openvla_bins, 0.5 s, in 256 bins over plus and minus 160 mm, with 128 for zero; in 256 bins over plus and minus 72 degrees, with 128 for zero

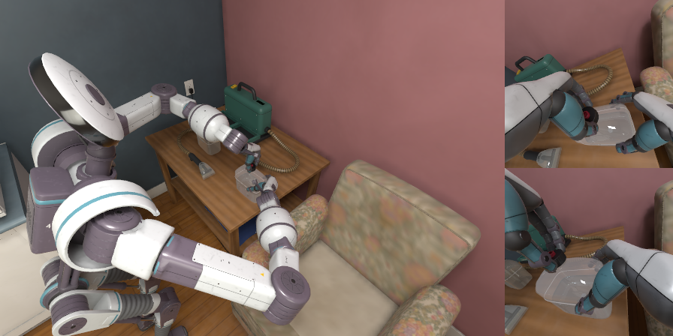R 29 84 1357, -53 4 85, 75 -45 49, 91, tips 22 3 155, 30 115 156, 6 114 155. L -1 -11 1322, -1 73 68, -46 60 -65, 37, tips 22 -28 153, 30 -85 154, 5 -86 154. Base. Camera 1797, 0 -73 -68

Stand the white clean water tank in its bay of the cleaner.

128 128 128 128 128 128 164 128 128 128 128 128 128 128 128 128 126 131 126 127 193 188 47 128 121 124 128 132 126 128 129 127 128 128 128
